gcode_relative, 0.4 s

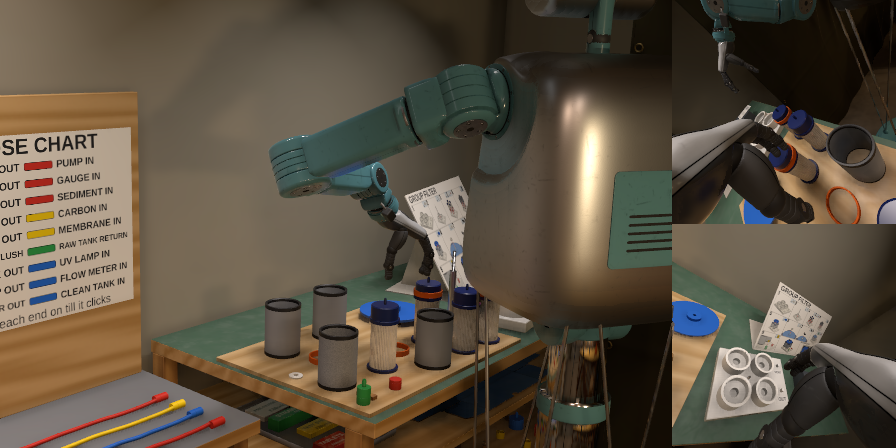R 461 -225 249, 0 0 -100, 100 0 0, 96, tips 15 -12 123, 21 106 124, 4 106 125. L 399 148 186, 2 1 -100, -20 98 0, 77, tips 15 -1 124, 24 -92 125, 6 -93 126. Base. Camera -1206 910 658, 92 -34 -21, -34 -94 3

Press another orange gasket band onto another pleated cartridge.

T2 G91 G1 X-1.2 Y16.4 Z-79.4 A-0.3 B0.6 C-17.7 S76.7
